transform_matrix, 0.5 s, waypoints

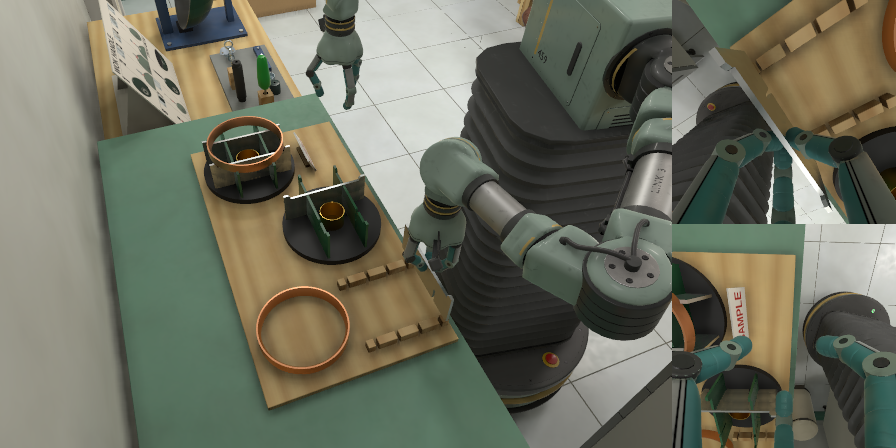R 471 -191 181, 0 0 -100, -95 31 0, 68, tips 0 -42 147, 36 21 147, -36 21 147. L 389 245 110, 0 0 -100, 99 16 0, 0, tips 0 10 146, 4 -5 145, -6 -4 146. Base. Camera 659 772 873, -12 -64 -76, -98 18 1
right matrix: -0.308 -0.951 -0.003 0.471 -0.951 0.308 -0.002 -0.191 0.003 0.002 -1.000 0.181; gripper: 0.068; thumb: 0.000 -0.042 0.147; index: 0.036 0.021 0.147; middle: -0.036 0.021 0.147
left matrix: -0.164 0.986 0.000 0.389 0.986 0.164 0.000 0.245 0.000 0.000 -1.000 0.110; gripper: 0.000; thumb: 0.000 0.010 0.146; index: 0.004 -0.005 0.145; middle: -0.006 -0.004 0.146
base: 0.000 0.000 0.000

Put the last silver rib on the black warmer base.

right matrix: -0.308 -0.951 -0.003 0.471 -0.951 0.308 -0.001 -0.191 0.002 0.002 -1.000 0.181; gripper: 0.069; thumb: 0.000 -0.043 0.147; index: 0.037 0.021 0.147
left matrix: 0.218 0.976 0.000 0.402 0.976 -0.218 -0.001 0.230 -0.001 0.000 -1.000 0.140; gripper: 0.025; thumb: 0.000 -0.013 0.131; index: -0.021 0.012 0.122; middle: 0.021 0.012 0.122
